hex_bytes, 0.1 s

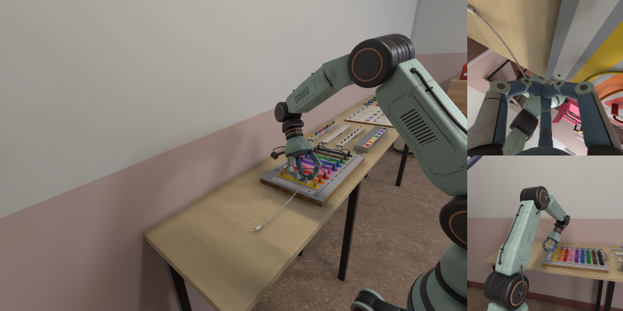R 201 429 674, 11 77 -63, 88 22 43, 2, tips 0 -12 132, 3 2 128, -9 7 132. Base. Camera 495, -4 42 91, 100 9 0

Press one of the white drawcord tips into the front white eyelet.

7FD84382C8007F57FFFFF80080080D80D80080D7F380080D800800800
